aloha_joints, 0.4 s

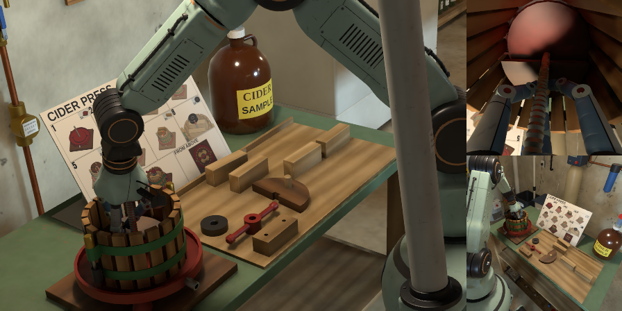R joints -38 32 96 -28 40 -4, 467 301 129, 26 -9 -96, 47 88 5, 10, tips 0 -11 145, 12 6 146, -13 6 145. Torso joints 270. Base. Camera -476 1050 865, 58 -67 -46, -78 -62 -8
[-0.657, 0.559, 1.667, -0.493, 0.704, -0.063, 0.07, 0.000, -0.011, 0.145, 0.012, 0.006, 0.146, -0.013, 0.006, 0.145, 0.270, 0.000, 0.000, 0.000]

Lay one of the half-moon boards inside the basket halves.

[-0.656, 0.565, 1.664, -0.492, 0.704, -0.065, 0.00, 0.000, -0.001, 0.139, -0.004, -0.002, 0.135, 0.004, -0.003, 0.134, 0.270, 0.000, 0.000, 0.000]
